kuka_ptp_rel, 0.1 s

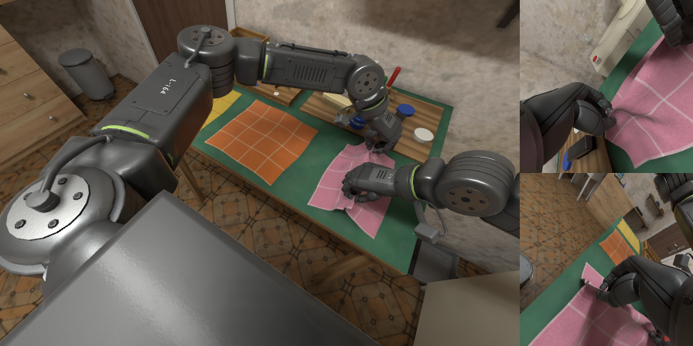R joints 89 43 -98 124 85 -43 -11, 396 -15 864, 10 4 -99, 1 100 4, 0, tips 14 32 104, 16 42 100, 3 39 98, -10 50 103, -24 52 92. L joints 89 27 -97 85 104 -45 -42, 562 -8 863, 21 -1 -98, 0 100 -1, 0, tips 15 -33 103, 20 -45 102, 4 -43 101, -11 -51 102, -23 -52 92. Torso joints 623. Base. Head 34 57. Camera 112 39 1279, 44 31 -84, 57 -82 0

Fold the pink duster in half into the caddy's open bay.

R: PTP_REL {A1 0.06, A2 0.14, A3 1.85, A4 0.15, A5 1.14, A6 -1.54, A7 -0.04}
L: PTP_REL {A1 1.34, A2 0.13, A3 -0.23, A4 0.17, A5 1.33, A6 -0.32, A7 -0.32}
